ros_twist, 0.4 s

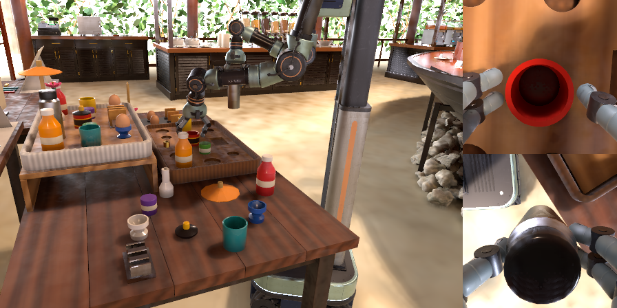R 378 -184 981, -1 15 -99, 100 0 -1, 47, tips 0 -32 145, 12 32 146, -12 32 146. L 489 150 834, 17 -29 -94, -87 -50 0, 66, tips 0 42 146, 12 -41 147, -12 -41 147. Base. Camera 161 1375 1259, 13 -92 -37, -99 -15 3

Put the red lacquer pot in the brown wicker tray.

right_twist: {linear: {x: 0.000, y: 0.000, z: 0.000}, angular: {x: 0.00, y: 0.00, z: 0.00}}
right_gripper: {position: 0.032}
right_thumb: {thumb_x: 0.000, thumb_y: 0.000, thumb_z: 0.000}
right_index: {index_x: 0.000, index_y: 0.000, index_z: 0.000}
right_middle: {middle_x: 0.000, middle_y: 0.000, middle_z: 0.000}
left_twist: {linear: {x: 0.000, y: -0.001, z: 0.025}, angular: {x: 0.00, y: 0.00, z: 0.00}}
left_gripper: {position: 0.070}
left_thumb: {thumb_x: 0.000, thumb_y: 0.000, thumb_z: 0.000}
left_index: {index_x: 0.000, index_y: 0.000, index_z: 0.000}
left_middle: {middle_x: 0.000, middle_y: 0.000, middle_z: 0.000}
cmd_vel: {linear: {x: 0.000, y: 0.000}, angular: {z: 0.000}}
